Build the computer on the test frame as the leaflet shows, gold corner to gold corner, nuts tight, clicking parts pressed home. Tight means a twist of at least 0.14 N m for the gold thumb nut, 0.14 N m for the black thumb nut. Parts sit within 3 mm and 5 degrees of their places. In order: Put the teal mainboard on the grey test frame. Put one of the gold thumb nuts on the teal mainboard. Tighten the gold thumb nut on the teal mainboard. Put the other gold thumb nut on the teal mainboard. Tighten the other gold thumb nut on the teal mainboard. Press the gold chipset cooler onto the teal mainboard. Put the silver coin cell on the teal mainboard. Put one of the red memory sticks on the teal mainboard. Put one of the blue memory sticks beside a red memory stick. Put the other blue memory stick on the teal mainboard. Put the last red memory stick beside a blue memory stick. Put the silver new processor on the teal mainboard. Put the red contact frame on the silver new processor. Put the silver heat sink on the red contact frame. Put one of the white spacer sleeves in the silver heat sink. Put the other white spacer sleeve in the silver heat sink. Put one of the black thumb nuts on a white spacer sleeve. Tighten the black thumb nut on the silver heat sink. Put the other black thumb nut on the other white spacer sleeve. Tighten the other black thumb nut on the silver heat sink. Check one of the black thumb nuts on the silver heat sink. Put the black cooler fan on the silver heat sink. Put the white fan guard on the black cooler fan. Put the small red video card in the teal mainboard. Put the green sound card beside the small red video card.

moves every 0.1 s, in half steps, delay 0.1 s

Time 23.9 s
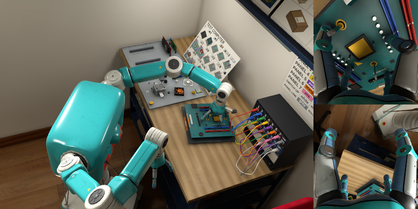C547 R512768410500600500497500600126t500427623i572500623m500572623r428500623e472722350 L598816522495600500530501405092t500552623i576500621m500447623r425500622e536750552

L499508501
L499504501
hold
hold
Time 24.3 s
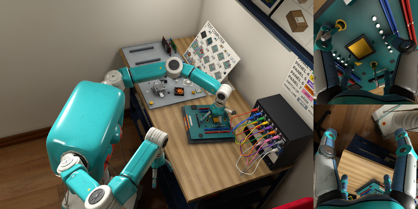C547 R512768410500600500497500600126t500427623i572500623m500572623r428500623e472722350 L598818522495600500530501405092t500552623i576500621m500447623r425500622e536752552

hold
L497498500t500483499m500524498
Lt500494500m500508500
L497494500t500501500m500499500
L497478500
L497460500
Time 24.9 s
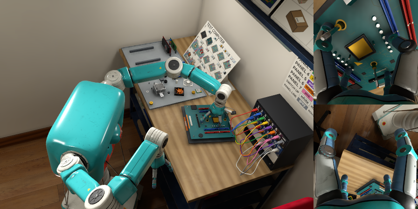C547 R512768410500600500497500600126t500427623i572500623m500572623r428500623e472722350 L598818522495600500530501404096t500554623i576500621m500445623r425500622e536752552

L497444500i501500499m500500501r499500499
L497442500t500501500i511500495m500498500r489500494e493468493
L500448500t500502500i513500493r488500494e496474490
L500460500t500503500i514500491r489500493
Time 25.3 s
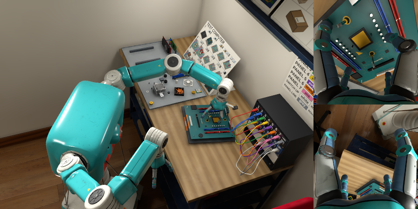C547 R512768410500600500497500600126t500427623i572500623m500572623r428500623e472722350 L598806522495600500530501405096t500554623i582500618m500444623r419500620e535746552

L499478501i510500492r491500493
L497490500i507500495r492500493
Lt500501500i504500497r491500492
Li502500498
